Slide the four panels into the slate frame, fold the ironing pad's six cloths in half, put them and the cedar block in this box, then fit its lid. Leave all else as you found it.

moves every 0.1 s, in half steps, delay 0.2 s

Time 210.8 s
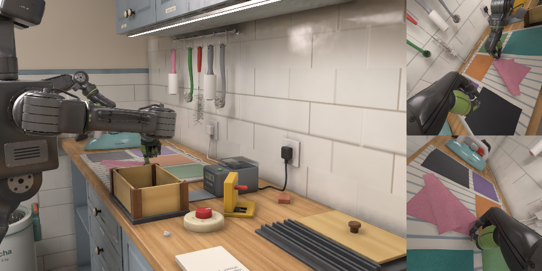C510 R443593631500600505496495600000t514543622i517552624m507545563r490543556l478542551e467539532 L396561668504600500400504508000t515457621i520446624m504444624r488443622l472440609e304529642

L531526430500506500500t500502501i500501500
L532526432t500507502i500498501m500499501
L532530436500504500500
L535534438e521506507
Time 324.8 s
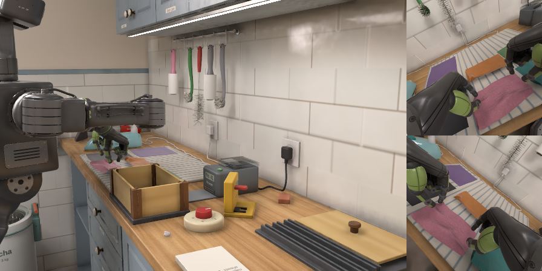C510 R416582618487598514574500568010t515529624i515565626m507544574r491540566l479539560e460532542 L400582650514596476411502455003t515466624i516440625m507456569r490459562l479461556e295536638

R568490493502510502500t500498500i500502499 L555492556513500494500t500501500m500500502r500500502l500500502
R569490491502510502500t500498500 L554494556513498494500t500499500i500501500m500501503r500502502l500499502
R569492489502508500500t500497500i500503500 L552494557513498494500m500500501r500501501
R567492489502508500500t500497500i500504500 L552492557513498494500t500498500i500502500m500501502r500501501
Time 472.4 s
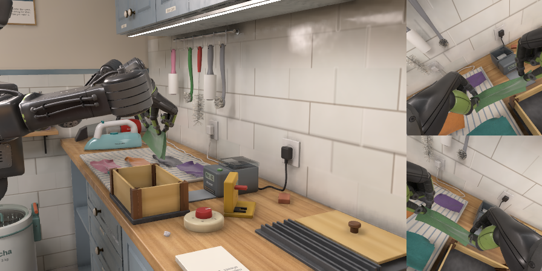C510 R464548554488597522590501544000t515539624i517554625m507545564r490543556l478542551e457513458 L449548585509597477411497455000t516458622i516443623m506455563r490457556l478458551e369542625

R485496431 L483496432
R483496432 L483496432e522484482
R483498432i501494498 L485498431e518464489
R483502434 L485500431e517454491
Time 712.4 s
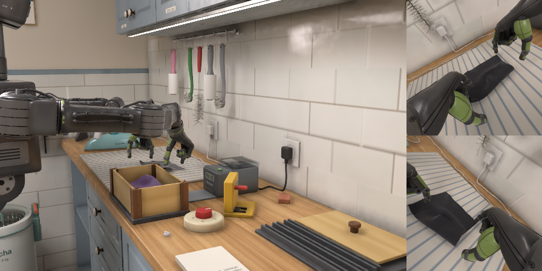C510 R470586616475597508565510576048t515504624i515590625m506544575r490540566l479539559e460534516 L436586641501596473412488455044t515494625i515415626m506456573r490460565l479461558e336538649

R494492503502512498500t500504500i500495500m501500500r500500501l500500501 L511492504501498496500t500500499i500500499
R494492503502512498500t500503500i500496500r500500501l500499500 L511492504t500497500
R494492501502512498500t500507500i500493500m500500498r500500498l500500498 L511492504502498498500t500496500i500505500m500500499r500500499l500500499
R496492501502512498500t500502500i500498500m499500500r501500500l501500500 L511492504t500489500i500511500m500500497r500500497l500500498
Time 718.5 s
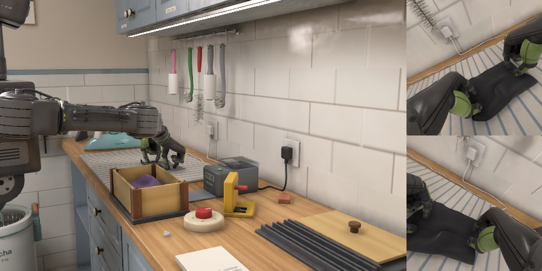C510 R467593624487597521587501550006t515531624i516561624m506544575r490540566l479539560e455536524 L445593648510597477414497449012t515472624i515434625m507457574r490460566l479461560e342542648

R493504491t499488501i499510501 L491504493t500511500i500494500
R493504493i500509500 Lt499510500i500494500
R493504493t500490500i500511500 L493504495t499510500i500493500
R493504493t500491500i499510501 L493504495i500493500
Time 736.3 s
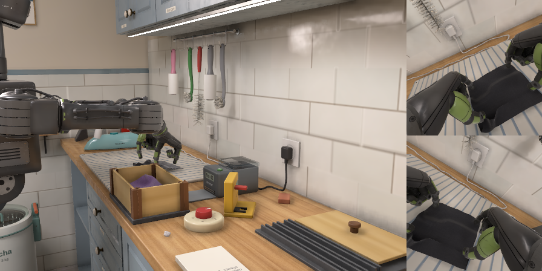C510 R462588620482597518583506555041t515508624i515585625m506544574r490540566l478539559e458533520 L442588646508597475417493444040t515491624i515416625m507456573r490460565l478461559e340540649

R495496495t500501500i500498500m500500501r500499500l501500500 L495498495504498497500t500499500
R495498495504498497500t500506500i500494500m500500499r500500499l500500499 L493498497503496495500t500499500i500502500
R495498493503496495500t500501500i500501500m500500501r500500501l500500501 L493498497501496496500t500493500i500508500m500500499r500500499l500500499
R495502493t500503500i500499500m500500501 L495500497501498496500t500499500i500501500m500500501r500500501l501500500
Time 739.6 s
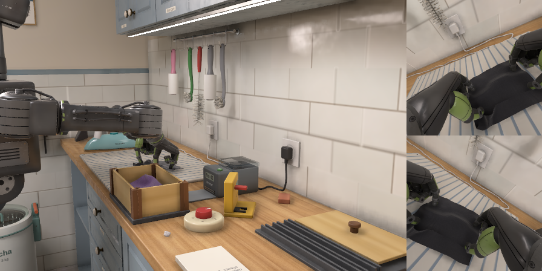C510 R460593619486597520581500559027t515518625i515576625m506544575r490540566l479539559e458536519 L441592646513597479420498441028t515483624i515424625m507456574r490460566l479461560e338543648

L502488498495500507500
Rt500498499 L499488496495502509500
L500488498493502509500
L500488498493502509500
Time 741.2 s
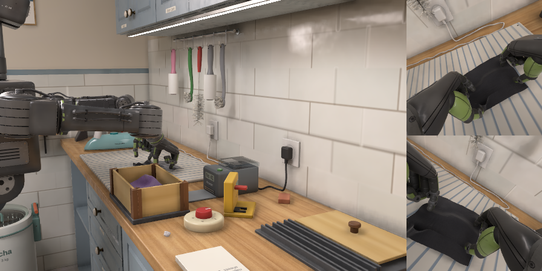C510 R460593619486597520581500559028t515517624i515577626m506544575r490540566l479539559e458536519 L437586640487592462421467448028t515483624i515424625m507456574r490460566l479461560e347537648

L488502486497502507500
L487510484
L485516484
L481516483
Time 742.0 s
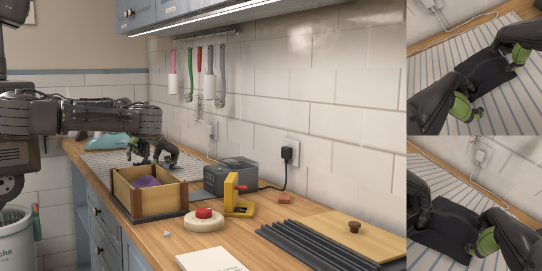C510 R460593619486597520581500559028t515517624i515576626m506544575r490540566l479539559e458536519 L429590633482589459423461450028t515483624i515424625m507456574r490460566l479461560e342539649

L477498483
L482498489
L489498492
L493498493
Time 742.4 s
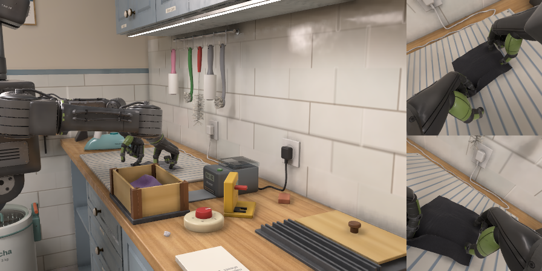C510 R460593619486597520581499559028t515517624i515577626m506544575r490540566l479539559e458536519 L425590630482589459423461450028t515483624i515424625m507456574r490460566l479461560e338539649

Ri500501500
hold
hold
hold
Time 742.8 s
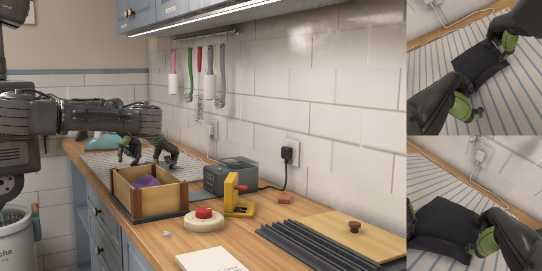C510 R460593619486597520581500559028t515517624i515576625m506544575r490540566l479539559e458536519 L424590630482589459423461450028t515483624i515424625m507456574r490460566l479461560e337539649

L500500498
hold
L500502498
Rt500502500
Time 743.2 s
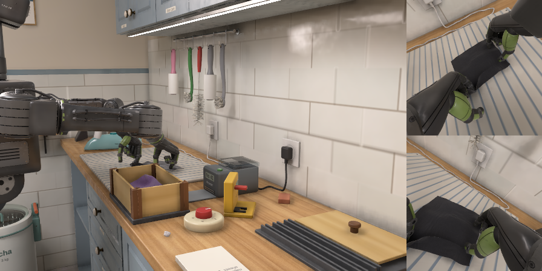C510 R460593619486597520581500559028t515517624i515576625m506544575r490540566l479539559e458536519 L424590630482589459423461450028t515483624i515424625m507456574r490460566l479461560e337539649

hold
Ri499501500
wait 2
L498498498
Ri500501500 L495498497
Rt500502499 L489500498
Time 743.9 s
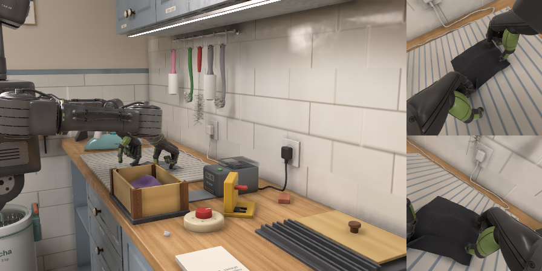C510 R460593619486597520581500559028t515517625i515577625m506544575r490540566l479539559e458536519 L424591630482589459423461450028t515483624i515424625m507456574r490460566l479461560e337539649

L485500496
L483500497
Rt500499500 L481502497
Rt500498501 L482502499
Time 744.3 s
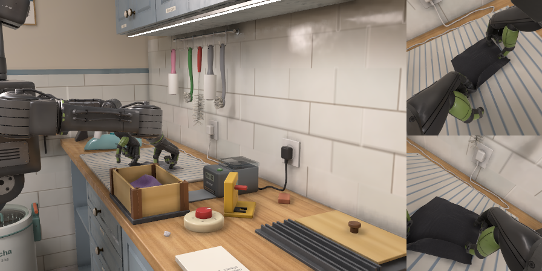C510 R460593619486597520581499559026t515519624i515576625m506544575r490540566l479539559e458536519 L421591630482589459423462450028t515483624i515423625m507456574r490460566l479461560e334539649

L482502499
L480502499
R499506496 L480502499i499501501
L482502499
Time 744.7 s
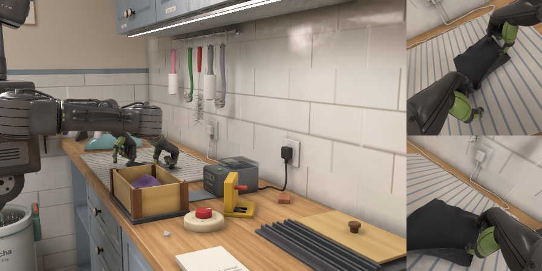C510 R460593619486597520581499559027t515518624i515576625m506544575r490540566l479539559e458536519 L417591630483590459422462450029t515483624i516422625m507456574r490460566l479461560e330538650

R499504496 L484502501
Rt500498500 L486504500i499504500
hold
Ri499503501 L494504499499498504500i499505499
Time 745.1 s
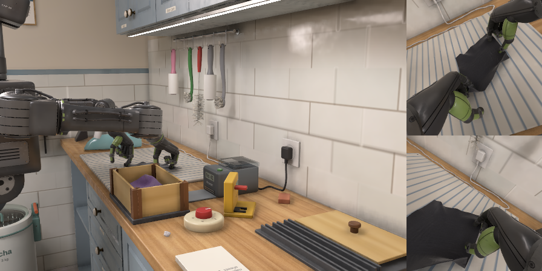C510 R460593619486597520581500559026t515518624i515575625m506544575r490540566l479539559e458536519 L415590630483590459422463450029t515483624i516421626m507456574r490460566l479461560e328538650

R499506496t499498500 Li498506499
hold
R499504496 Li498506499
Ri499504500 L494504499
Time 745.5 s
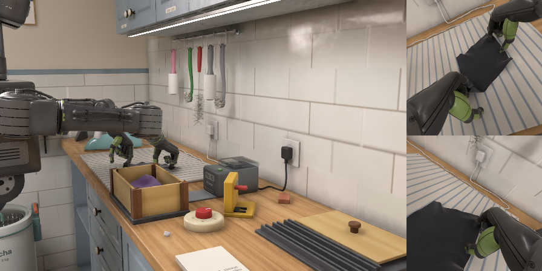C510 R460593619486597520581499559027t516517624i515575626m506544575r490540566l479539559e458536519 L415590630483589459422462450029t515483624i515422626m507456574r490460566l479461560e328538650

Ri499504500 L498502498i499505499
L504500497
R501506496i499505500 L510498496i500502499
Ri500505500 L515498496i500501500
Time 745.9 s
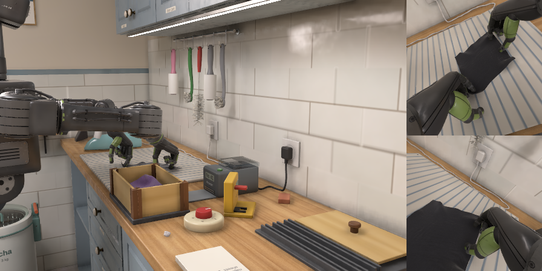C510 R460593619486597520581499559028t515517624i515575625m506544575r490540566l479539559e458536519 L415591630482589458423461450027t515483624i514426625m507456574r490460566l479461560e328538650

R501504496 L519498495i500499500
Rt499500500 L522498497i500497501
L518500497i501496501
L514500498
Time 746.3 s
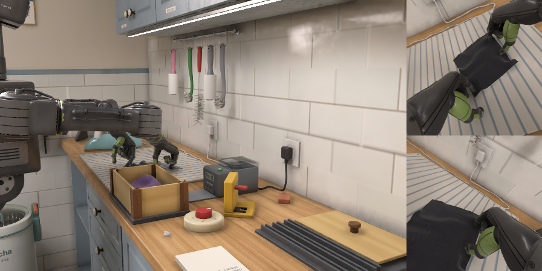C510 R460593619486597520581500559028t515517624i515577625m506544575r490540566l479539559e458536519 L419591630482589458423461450026t515483624i514427625m507456574r490460566l479461560e332539650

L508500497i500495501
hold
Li500494500
hold
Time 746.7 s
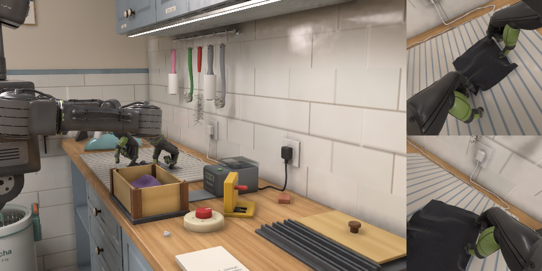C510 R460593619486597520581500559028t515517624i515577625m506544575r490540566l479539559e458536519 L421591630482589458423461450027t515483624i516426625m507456574r490460566l479461560e334539649

Li500493500
L500498498
Ri499503501 L502496498i499494501
L502494498i499494501
R501506496 L504488499
R501506496 L506482501i499497500
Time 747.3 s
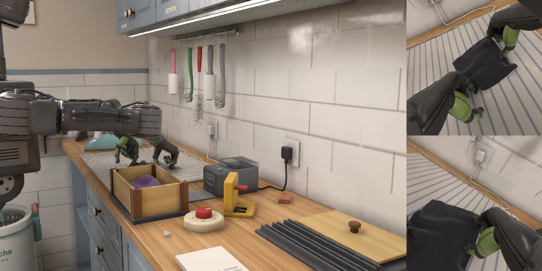C510 R460593619486597520581499559028t515517624i515576626m506544575r490540566l479539559e458536519 L421590630482589458423461450028t515483624i515423625m507456574r490460566l479461560e334539649

L509478503503500495500i500502500
L513478506505498493500i500504499
R499504496t499501500 L515480508507498491500
L515482508509498491500i500502500
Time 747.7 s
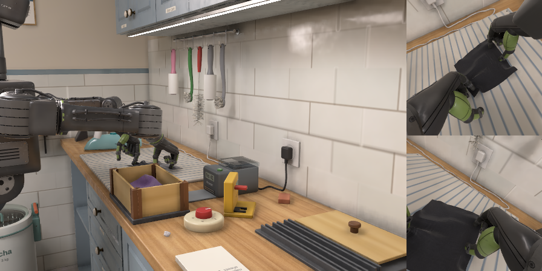C510 R460593619486597520581499559028t515517624i515576626m506544575r490540566l479539559e458536519 L423587631484590460422464449029t515483624i515421626m507456574r490460566l479461560e335538650

L513482506507498491500
L511484506505498491500
L509488505505498493500
Rt500500501 L506492501503498495500
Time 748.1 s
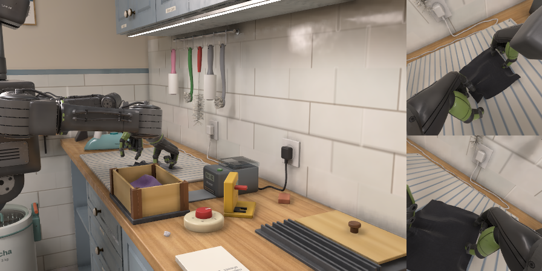C510 R460593619486597520581499559028t514517624i515576626m506544575r490540566l479539559e458536519 L426584633491593464421471446028t515483624i515423625m507456574r490460566l479461560e335537650

L504494499
Rt501500500i500503499
L502498498502500500500
hold
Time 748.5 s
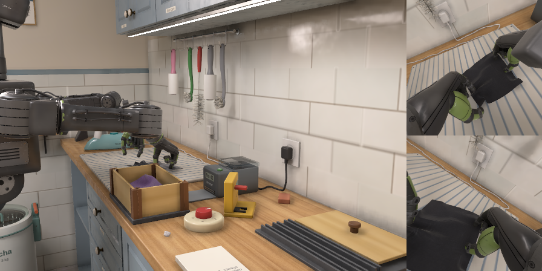C510 R460593619486597520581499559027t514518625i515577626m506544575r490540566l479539559e458536519 L427582634493594465421474445028t515483624i515423626m507456574r490460566l479461560e335537650

L499498496i500501500
L500498498t500499500
Ri500501501 L500498500500500498500i500501500
L504500501501498496500t500497500i501504500r500500499l500500499
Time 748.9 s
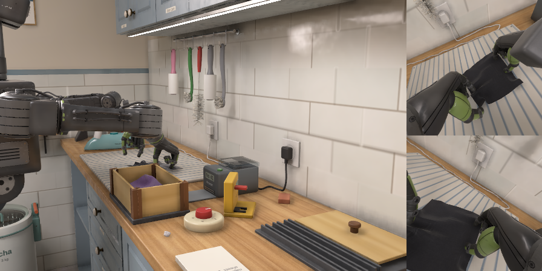C510 R460593619486597520581500559029t515517625i515578625m506544575r490540566l479539559e458536519 L428583634494594466421475445027t515483624i515424626m507456574r490460566l479461560e335537650

Ri500500501 L507500503503496493500t500499500i500502500r500500499
L509502505503496491500t500497500i500503500
L511502506504496489500t500499500r500500501l501500500
L511502506504496489500t500498500i500504500
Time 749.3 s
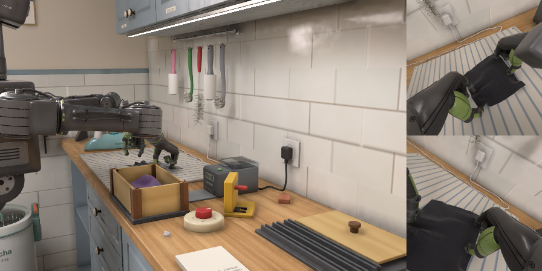C510 R460593619486597520581499559028t515517625i515577626m506544575r490540566l479539559e458536519 L429583635499594467421479443024t515481624i515427626m507456574r490460565l478461559e334538650

L511502506504496489500t500492499i501509498m500500498r500500499l500500499
L511502508504494489500t500497500i500503500m499500500r500500499l500499500
Rt500500499i500500499 L511502508504494489500t500501500i500499500r500500501l500500501
L511502506504496489500t500499500i499500500m500500501r500500501l500500501
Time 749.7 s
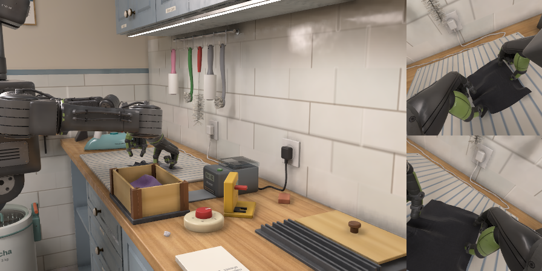C510 R460593619486597520581499559028t515517625i515577626m506544575r490540566l479539559e458536519 L432584637507595470422487439015t515475624i516433625m506456573r490460565l479461559e333539649

L511504506505496491500t500501500i499500500
R499504496t500502500i500499500 L511504506505496491500t500498500i500502500
Rt501508500i501493500m500500498r500500499l500500499 L511504506504496489500t500493499i501507499m500500498r500500498l501500498
Rt501514498i501486498m500500497r500500497l500500497 L509510507503496491500t500496500i501503500m499500500r500500499l501500499
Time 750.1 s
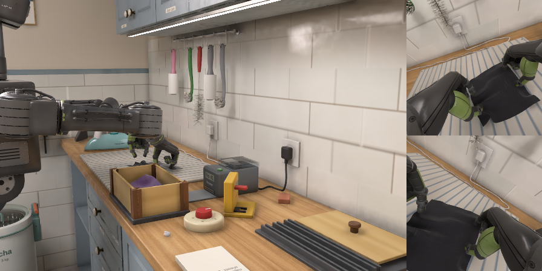C510 R460593619486597520581499559028t515517624i515577625m506544575r490540566l479539559e458536519 L436585640516595474423496436016t515475624i515433625m506456574r490460566l478461560e332541649

Rt501516497i502483497m500500497l501500497 L509520507t500501501i500497501m500500501r500500501l501500500
R497504496t500510498i501489498m500500497r500500497 L507524505502498498500r500500501l500500501
Rt500502500i500497500m500500497r500500497l501501498 L504524501i499497500
R497502496t499498502i499501502m500500497l500500498 L500518498
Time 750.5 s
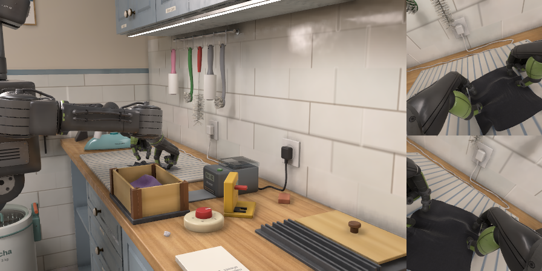C510 R461594619486597520581500559005t516533622i517563623m506544570r490540562l479539556e458536519 L438590642520595475424499435015t515474625i516432626m506456574r490460566l479461559e332543649

Rt499496502i499502502m500500497r500500497l500500498 L499512496
R497504496m500500497r500501498l500501498 L500506498
Rt499499501m500500499r500502500l500501500
Rm500500501l500500501
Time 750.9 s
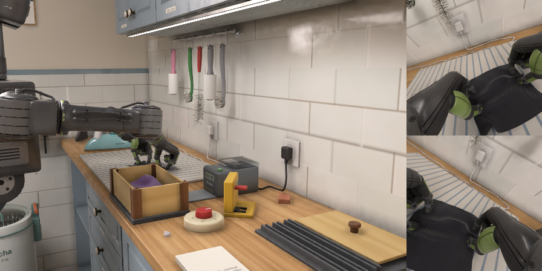C510 R460593619486597520581499559007t516531623i516563624m506544567r490540559l479540554e458536519 L438593642520595475424499435016t515475625i515432625m506456575r490460566l479461560e332544648

Rt499499501m500500503r499500502l500499502
Rm500500503r499499502l500499502 Lt499500499
Rm500500503r500499503l500500502 L500500498
Rl501500502 L500502498
R499504496m500500502 L500504498
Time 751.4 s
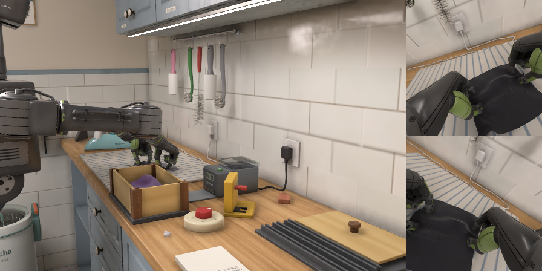C510 R460593619486597520581500559007t516532624i516563624m506543569r490540562l478540556e458536519 L438593642520595476424499435016t515475624i515432625m506456575r490460566l479461560e333545648

Rr500500501 L500506498t500500501
Rl500500501 L500506498t500497500i500504499m500500499
Rm500500501 Lt500492498i501509498m500500497r500500498l500500498
Ri499501501r500500501 L499506496t501488497i502512497r500500497l501500497
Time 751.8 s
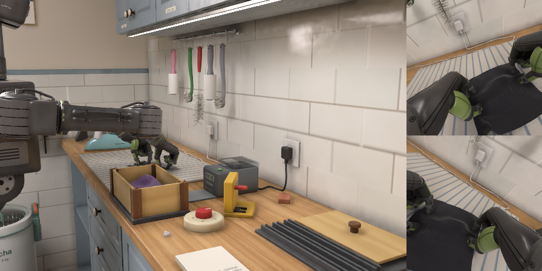C510 R460593619486597520581500559007t516532624i516564625m506543572r490540564l479540558e458536519 L438593642520595475424499435015t515475624i515433625m506456574r490460566l479461560e333545648

R500506498 Lt500492498i501506499m500500497r500500497
Lt500497500i500500501m500500497r500500497l501499497
Rt500499500i500501500 Lt499501501i499496501m500500497r500500497
R499506496 Lt499502501i499497501m500500497l500500498
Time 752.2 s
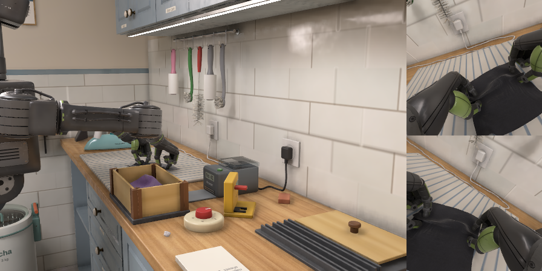C510 R460593619486597520581499559007t515531624i516563625m507543572r490540565l479540558e458536519 L438594642520595475424499435003t517467622i517442623m507456571r490460563l479461557e333545648

Lr500499499l500500499
Lm499500500
Ri499500500 Lt499502501m500500502r500499501l500500501
R499504496t500505499i500496499 Lt499497500i500503500l500500502
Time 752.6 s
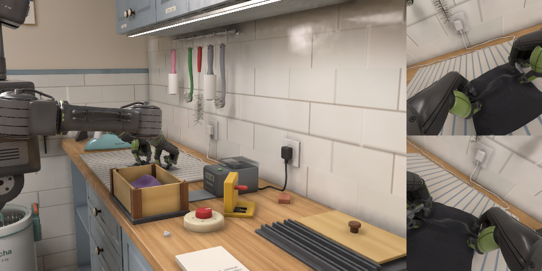C510 R460593619486597520581500559007t515531624i516563625m506543572r490540565l479540558e458536519 L438594642520595475424499435004t516467623i516440624m506456568r490459561l479460555e333545648

Rt501511497i501490497m500500498r500500498l500500498 Lt500491498i501509498m500500499r499499500l500499500
Rt501516495i502485495m500500497r500500497 Lt500486496i502513496m500500497r499499498l500499498
Rm500500497l501501498 L500504498t500487496i502511496r500500497
Ri501492498m500500497r500500497l501501498 Lt500489497m500500497r500499497l500499498
Rm500500497r500500497l501501498 Lm500500497r500499497l500499498
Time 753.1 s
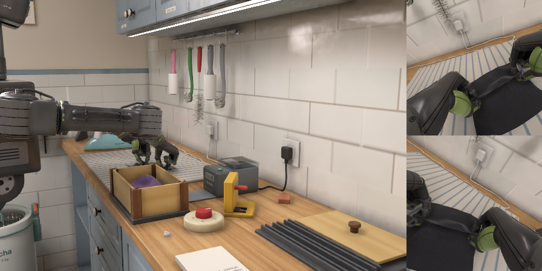C510 R460594619486597520581500559000t516539622i517555622m507543569r490540562l479540556e458536519 L438594642520595475424499435000t517463622i517447623m507456566r490459559l478459553e333545648

R500502498t500509497m500500497l500500498 Li502509497m500499498l500499498
Rt500510497i501491497m500500497r500501497l500500498 Lt500488496i502510496m500499498r500499498
R500504498i502491497m500500497l500500498 L500504498
Rt501511497l500501498 Li501511496
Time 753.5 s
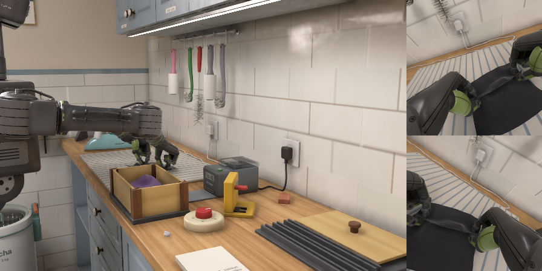C510 R460593619486597520581500559000t516539622i517555623m507544566r490541559l479541554e458536519 L438594642520595475424499435000t517462623i518446623m507455564r490457556l478458551e333545648

Ri502490496m500501498r499501498
Rt500512496l500501499
R500504498i501489496m500501499r500501499 Lt500487496
Rr500501499
R500502498 Li502511495
Li502512495
hold
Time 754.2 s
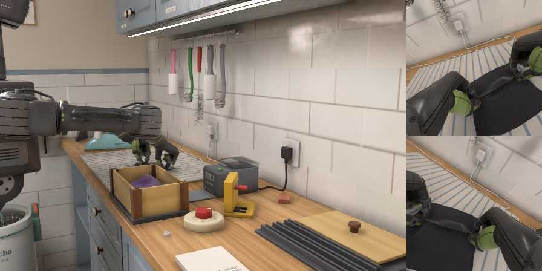C510 R460593619486597520581500559000t516540623i516555624m507545563r490543556l478542551e458536519 L438594642520595475424499435000t517462623i517446624m507455563r490457556l478458551e333545648

Rt501513496
hold
R500500498i502488495 L500500498
R500494498 L500494498t500487495
R500484498 L500484498
R499470496502498500500t500509497i502490497r500501500 L500472498t500490497i501509497
R497460496t500504499i501495499 L497460496502500502500t499496499i500504499
R497456494500498500500i501496499 L497454494
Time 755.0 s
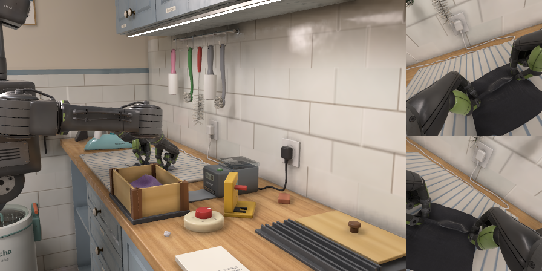C510 R460590619486597520580500560000t516540623i516555624m507545563r490543556l478542551e459534518 L438591642520595475424499435000t516461623i517446624m507455563r490457556l478458551e333544649

R499454494500498500500i500495499 L499452496
R499452496m500500501 L502452498m500500501
R497454496500498500500 L502452498502500502500r500500501
R497454492t500506498i501495498r500500501 L501454496502502502500
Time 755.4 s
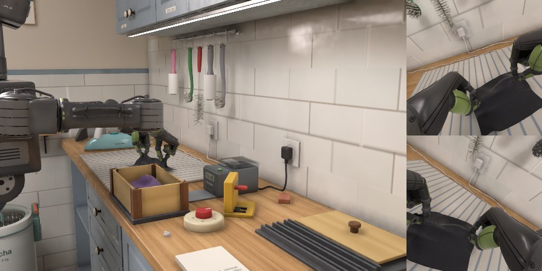C510 R460582619486597520580499560000t516539624i516555625m507545563r490543556l478542551e460529517 L438583642519595476424499435000t516461623i516446624m507455563r490457556l478458551e333541649

R496454490 L501452496
R496452490 L501452496502504502500
R496456486 L503456491
R497458482 L504458487500504502500
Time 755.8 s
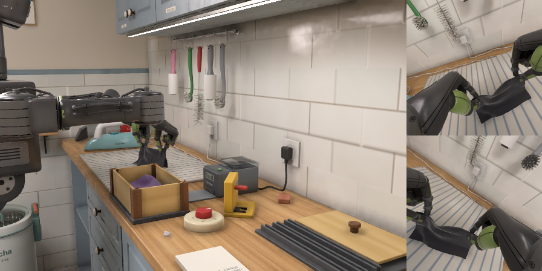C510 R460573618485597520579499561000t516539624i516554625m507545564r490543557l478542551e460524516 L438573642518596477424499435000t516461623i516446624m507455563r490457557l478458551e335537650

R498464474500504502500 L505464481500506500500e514484500
R497470466500506500500 L508470472502510500500e516486499
R498476460500508500500 L508476464502510502500e520492499
R497478456500508500500 L508478462500508502500e520494499
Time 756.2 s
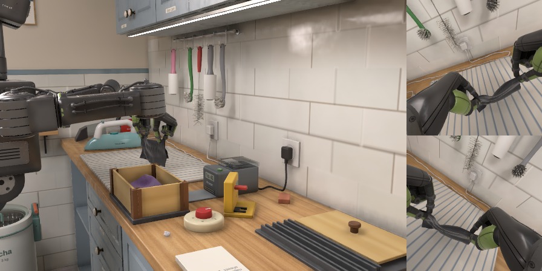C510 R459564614485597520580500559000t516540624i516555625m507545564r490543557l478542551e462519512 L439565639517596477421499439000t516461623i516446624m507455563r490457557l478458551e337534650

R499476456500508500500 L508476462500508500500e516488499
R499478458500508500500 L508478462500510500500e516490499
R497478458500508500500 L508478464500510500500e522496497
R497478456498508500500 L508478464502510500500e520498497
